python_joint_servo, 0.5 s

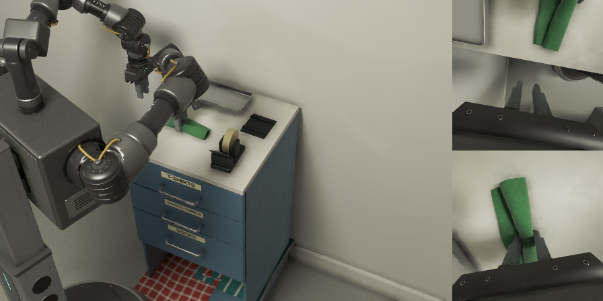R joints 99 -12 -118 68 -65 20 65, 550 41 15, 0 1 -100, -96 -28 0, 26. L joints 112 24 -127 101 -60 15 90, 539 223 63, 0 0 -100, -96 -27 0, 22. Torso joints 729. Base. Camera -454 -1250 1441, 50 53 -69, 71 -70 -2
right.servo_j([1.734, -0.205, -2.062, 1.183, -1.128, 0.342, 1.142])
right.gripper.move(0.026)
left.servo_j([1.956, 0.425, -2.208, 1.754, -1.049, 0.264, 1.563])
left.gripper.move(0.022)
torso.move(0.729)
base.move(0.000, 0.000, 0.000)

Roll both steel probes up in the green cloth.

right.servo_j([1.733, -0.205, -2.063, 1.182, -1.128, 0.343, 1.141])
right.gripper.move(0.041)
left.servo_j([1.955, 0.425, -2.208, 1.754, -1.048, 0.264, 1.562])
